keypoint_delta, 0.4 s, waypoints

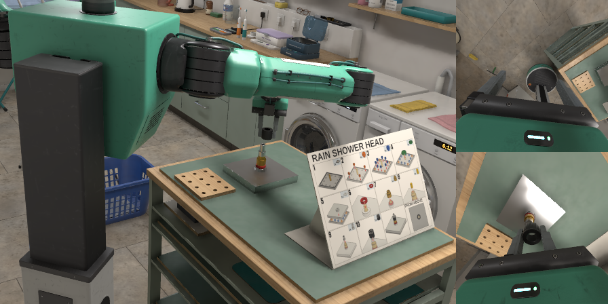R 176 667 1663, 0 100 0, 99 0 -14, 35. L -407 430 1856, 0 100 0, 96 0 -27, 110. Base. Camera 837, 3 41 91, 100 -7 0

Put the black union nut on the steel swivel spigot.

R490510497506500494495501503 L500501501 B500500500
